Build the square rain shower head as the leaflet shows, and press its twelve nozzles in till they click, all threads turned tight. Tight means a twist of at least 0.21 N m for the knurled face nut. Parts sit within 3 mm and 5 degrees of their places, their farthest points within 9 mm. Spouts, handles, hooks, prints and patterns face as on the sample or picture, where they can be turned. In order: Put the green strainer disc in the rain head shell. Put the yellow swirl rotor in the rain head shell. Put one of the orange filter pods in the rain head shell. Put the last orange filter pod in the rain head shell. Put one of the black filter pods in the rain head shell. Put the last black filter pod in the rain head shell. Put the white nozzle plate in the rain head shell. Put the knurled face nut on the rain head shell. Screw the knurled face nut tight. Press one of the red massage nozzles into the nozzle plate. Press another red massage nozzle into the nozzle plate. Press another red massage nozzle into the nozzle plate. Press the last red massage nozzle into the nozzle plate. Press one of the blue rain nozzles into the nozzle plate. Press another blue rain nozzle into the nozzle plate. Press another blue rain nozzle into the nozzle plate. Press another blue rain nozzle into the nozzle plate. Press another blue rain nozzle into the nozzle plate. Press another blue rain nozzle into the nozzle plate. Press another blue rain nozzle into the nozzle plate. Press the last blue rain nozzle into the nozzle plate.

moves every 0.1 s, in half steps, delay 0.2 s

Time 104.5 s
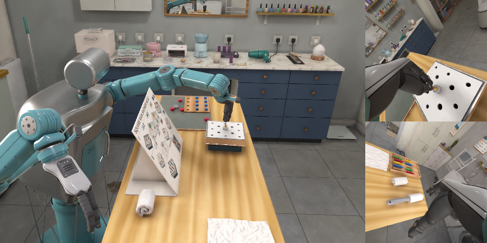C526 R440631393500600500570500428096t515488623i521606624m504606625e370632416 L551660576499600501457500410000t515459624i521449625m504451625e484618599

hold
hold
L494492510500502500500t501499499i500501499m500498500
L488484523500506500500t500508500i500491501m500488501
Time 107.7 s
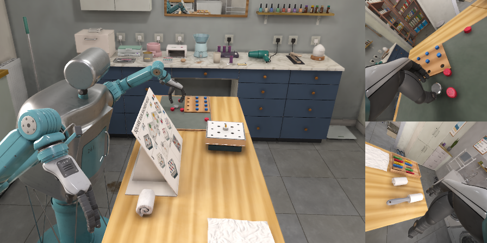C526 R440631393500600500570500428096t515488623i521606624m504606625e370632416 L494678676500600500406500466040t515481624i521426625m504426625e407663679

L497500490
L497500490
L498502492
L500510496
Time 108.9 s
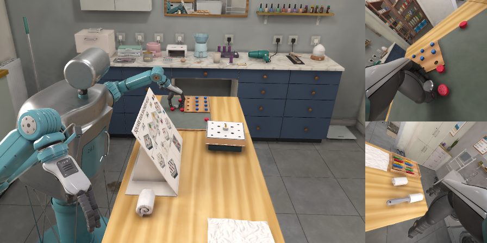C526 R440631393500600500570500428096t515488623i521606624m504606625e370632416 L493685674500600500406500466037t515480624i521427625m504427625e404664678

Lt500496500i500505500m500505500
Lt500496500i500505500m500505500
Lt500501500i500505500m501500500
L500494500t500497499i500501499m500501499
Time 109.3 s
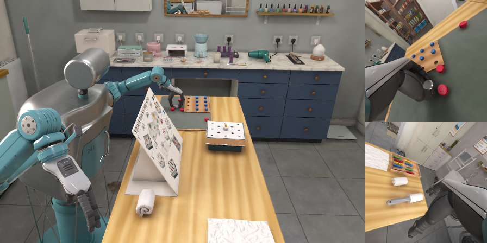C526 R440631393500600500570500428096t515488623i521606624m504606625e370632416 L493685674500600500406500466027t515475625i521433625m504433626e404665678

L500488500t501490498i500504499m500503499
L500472500t502484496i500506498m500505498
L501454497t501488498i500506499m500504499
L510438485500498500500i499507498m500505498e537478509
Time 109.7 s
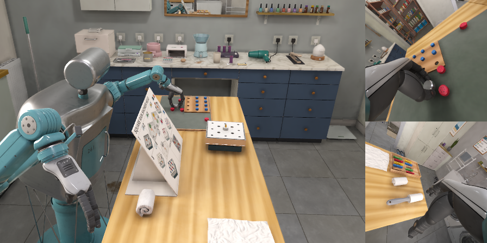C526 R440631393500600500570500428096t515488623i521606624m504606625e370632416 L493684674500600500406500466025t515474624i521434625m504433625e404664678

L519432469500494500500e556468510
L535438444500486500500e569452512
L547452420501482502500e583438508
L554464409501480502500t501488497e594430499
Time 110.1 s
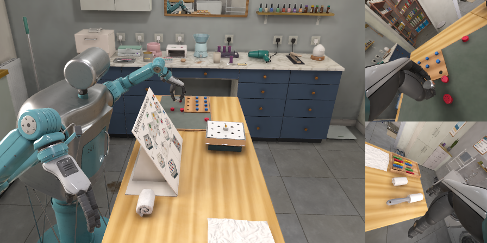C526 R440631393500600500570500428096t515488623i521606624m504606625e370632416 L496671669500600500407500463024t515473625i521435625m503433625e411660680

L557474406500478500500t501486496i500508498m501505499e596426491
L558484403499476498500t501485496i500509498
L558488400499478498500m501506498
L558488403500478500500
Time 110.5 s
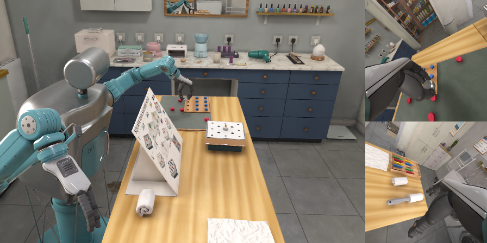C526 R440631393500600500570500428096t515488623i521606624m504606625e370632416 L507664650500600500414500449024t515473624i521435625m504433625e430645680

L556486404500478500500i499510497
L558486403499478498500e595436425
L558486403499478498500e589442415
L558486403500478500500e584448404
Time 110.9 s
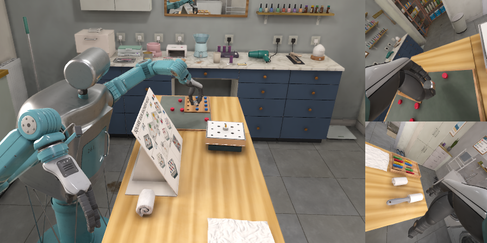C526 R440631393500600500570500428096t515488623i521606624m504606625e370632416 L519661629500600500423500436024t515473624i521435625m504433625e452630670

L557488401500478500500e577460396
L557488401499478498500e569466387
L558488403499478498500e555462382
L558488403499478498500e547468372
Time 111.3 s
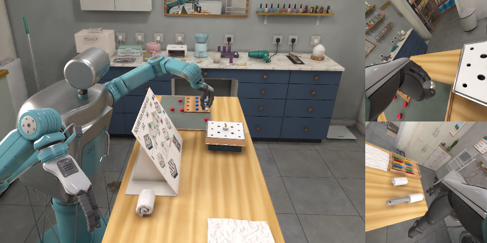C526 R440631393500600500570500428096t515488623i521606624m504606625e370632416 L532659608499600500435500424024t515473624i521435625m504433625e470619650

L556488404501478497500e539484367
L552496413502480499500
L546502423499484498500
L535510441499488498500
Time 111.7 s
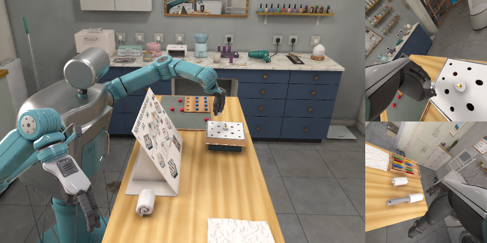C526 R440631393500600500570500428096t515488623i521606624m504606625e370632416 L544656588499600500449500414024t515473624i521435625m504433625e481613623

L526514457499490498500
L515514478
L507512492502498499500t500487497i500508498m500505499
Lt500490497i500506498
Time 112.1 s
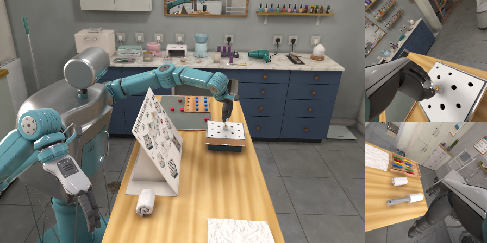C526 R440631393500600500570500428096t515488623i521606624m504606625e370632416 L550659576499600500457499410024t515473624i521435625m504433625e484617602

L500502500
hold
hold
hold
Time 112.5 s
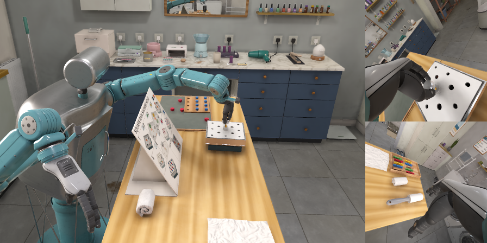C526 R440631393500600500570500428096t515488623i521606624m504606625e370632417 L551660576500600500457500410024t515473624i521435625m504433626e484618599

L502506499
L502512499
L502514499
L500514500
L500512500
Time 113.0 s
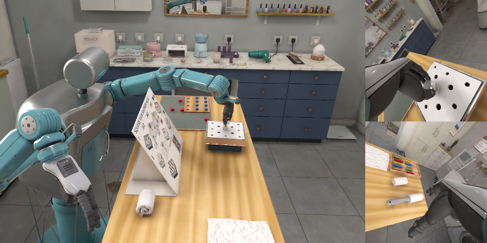C526 R440631393500600500570500428096t515488623i521606624m504606625e370632416 L551661576500600500457500410024t515474624i521435625m504433626e484619599

L500508500
L500506500
L500506500
hold
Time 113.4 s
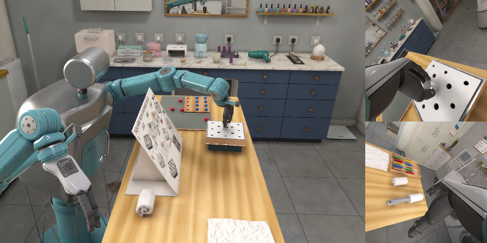C526 R440631393500600500570500428096t515488623i521606624m504606625e370632417 L551664576500600501457500410024t515474624i521435625m504433626e484620600

hold
hold
L500500500498542501500t501485496i499509498m500506498
L499500498498584501500t501484496e496478601
